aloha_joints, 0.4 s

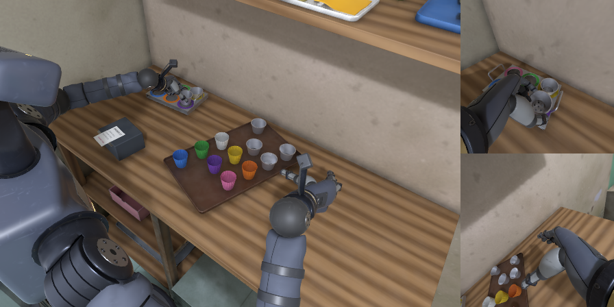R joints 33 60 -16 121 -126 61 -78, 575 -253 267, 45 76 -47, 81 -57 -14, 96, tips 15 -12 123, 21 106 124, 4 106 125, -13 107 122, -28 104 102. L joints 36 57 -36 91 27 -62 106, 652 440 69, 54 -29 -79, -42 -91 5, 35, tips 14 -11 125, 15 -79 126, 6 -44 71, -10 -41 64, -21 -39 57. Torso joints 682. Base. Camera 92 -531 863, 45 53 -71, 78 -62 3
[0.631, 0.990, -0.621, 1.593, 0.476, -1.084, 1.859, 0.36, 0.014, -0.011, 0.125, 0.015, -0.079, 0.126, 0.006, -0.044, 0.071, -0.010, -0.041, 0.064, -0.021, -0.039, 0.057, 0.571, 1.049, -0.275, 2.116, -2.206, 1.064, -1.360, 1.00, 0.015, -0.012, 0.123, 0.021, 0.106, 0.124, 0.004, 0.106, 0.125, -0.013, 0.107, 0.122, -0.028, 0.104, 0.102, 0.682, 0.000, 0.000, 0.000]

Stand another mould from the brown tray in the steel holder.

[0.594, 0.968, -0.626, 1.559, 0.437, -1.036, 1.876, 0.34, 0.014, -0.012, 0.125, 0.015, -0.078, 0.126, 0.006, -0.044, 0.072, -0.010, -0.041, 0.064, -0.021, -0.039, 0.057, 0.571, 1.049, -0.275, 2.116, -2.207, 1.064, -1.360, 1.00, 0.015, -0.012, 0.123, 0.021, 0.106, 0.124, 0.004, 0.106, 0.125, -0.013, 0.107, 0.122, -0.028, 0.104, 0.102, 0.683, 0.000, 0.000, 0.000]
